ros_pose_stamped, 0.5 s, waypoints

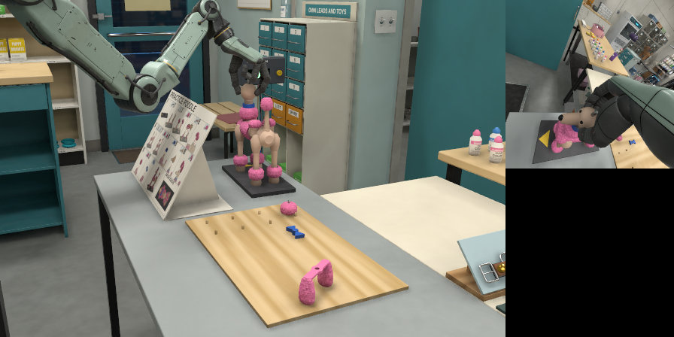R 673 307 1056, 2 4 -100, 90 -43 0, 41, tips 19 23 148, 31 84 150, 8 83 149, -14 51 67. Camera 206 -1209 1327, 29 90 -32, 95 -30 0
pose: {position: {x: 0.6734, y: 0.3067, z: 1.0557}, orientation: {x: -0.846, y: -0.532, z: -0.017, w: 0.011}}
gripper: {position: 0.0411}
thumb: {thumb_x: 0.0193, thumb_y: 0.0231, thumb_z: 0.1484}
index: {index_x: 0.0309, index_y: 0.0837, index_z: 0.1499}
middle: {middle_x: 0.0077, middle_y: 0.0829, middle_z: 0.1491}
ring: {ring_x: -0.0142, ring_y: 0.0515, ring_z: 0.0672}

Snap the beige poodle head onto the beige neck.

pose: {position: {x: 0.6739, y: 0.3068, z: 1.0578}, orientation: {x: -0.846, y: -0.533, z: -0.017, w: 0.011}}
gripper: {position: 0.0420}
thumb: {thumb_x: 0.0195, thumb_y: 0.0216, thumb_z: 0.1486}
index: {index_x: 0.0304, index_y: 0.0840, index_z: 0.1502}
middle: {middle_x: 0.0079, middle_y: 0.0843, middle_z: 0.1492}
ring: {ring_x: -0.0137, ring_y: 0.0511, ring_z: 0.0674}
